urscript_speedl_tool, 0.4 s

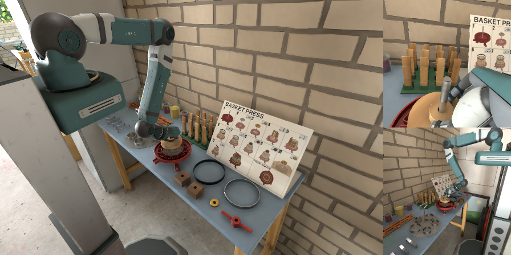R -142 585 807, -16 84 52, 95 0 30, 20, tips 14 22 124, 14 69 125, 7 45 63. Base. Camera 1535, -4 55 84, 100 7 0

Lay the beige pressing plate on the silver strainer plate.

speedl(in_tool([-0.031, -0.001, 0.050, 0.00, 0.00, 0.00]), a=5)
rq_move(190)
set_thumb([-0.009, -0.059, 0.012])
set_index([-0.008, 0.062, 0.015])
set_middle([0.000, 0.000, 0.000])
set_base([0.000, 0.000, 0.000])
